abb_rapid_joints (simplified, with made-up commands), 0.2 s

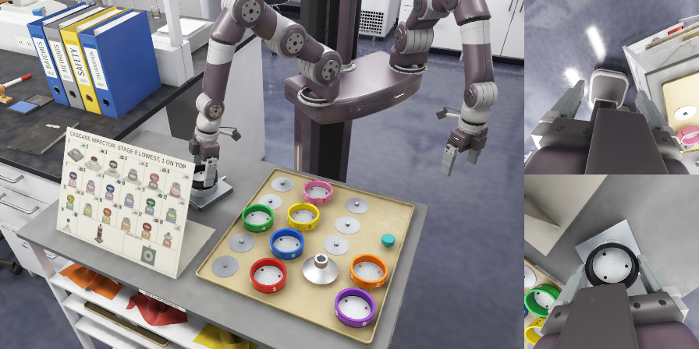R joints 91 48 -11 125 -2 5 3, 55 -604 77, -1 -23 -97, -100 2 0, 89. L joints -21 32 22 91 0 36 21, 449 34 107, 0 0 -100, 0 -100 0, 94. Torso joints 706. Base. Camera 1050 -918 877, -70 36 -62, 49 87 -4
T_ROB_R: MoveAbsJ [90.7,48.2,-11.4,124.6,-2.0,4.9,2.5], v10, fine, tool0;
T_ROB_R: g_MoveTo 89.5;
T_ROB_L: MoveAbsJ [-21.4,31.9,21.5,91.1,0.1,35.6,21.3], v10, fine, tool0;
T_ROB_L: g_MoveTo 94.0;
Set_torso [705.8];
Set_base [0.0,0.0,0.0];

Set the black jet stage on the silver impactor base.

T_ROB_R: MoveAbsJ [90.6,48.5,-11.1,124.6,-2.6,4.3,3.2], v20, fine, tool0;
T_ROB_R: g_MoveTo 80.0;
T_ROB_L: MoveAbsJ [-21.3,31.9,21.6,91.1,0.1,35.5,21.3], v10, fine, tool0;
Set_base [0.0,-0.1,0.0];
